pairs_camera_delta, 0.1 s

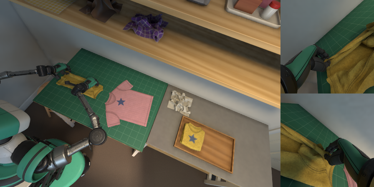R -379 -67 1099, -2 27 96, 41 -87 26, 0, tips 16 46 121, 21 61 126, 4 59 124, -13 55 122, -28 58 109. L -592 -168 1131, 0 32 95, -49 82 -27, 0, tips 16 -46 121, 21 -61 126, 4 -61 125, -12 -55 122, -28 -57 109. Base. Camera 1007, 12 -48 -87

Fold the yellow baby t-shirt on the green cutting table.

R: position x=-1 y=+2 z=-2 rotation rx=-3.3 ry=-1.4 rz=+0.3 grip=+11 thumb thumb_x=-1 thumb_y=-14 thumb_z=+3 index index_x=+0 index_y=+0 index_z=-1 middle middle_x=+0 middle_y=+3 middle_z=+1 ring ring_x=+0 ring_y=+7 ring_z=+0 little little_x=+0 little_y=+5 little_z=+0 | L: position x=-1 y=+3 z=-1 rotation rx=-2.6 ry=-1.3 rz=+0.3 grip=+10 thumb thumb_x=-1 thumb_y=+13 thumb_z=+3 index index_x=+0 index_y=+0 index_z=-1 middle middle_x=+1 middle_y=+0 middle_z=+0 ring ring_x=+0 ring_y=-7 ring_z=+0 little little_x=+0 little_y=-6 little_z=+0 | base forward=+0 left=+0 turn_left=+0.0
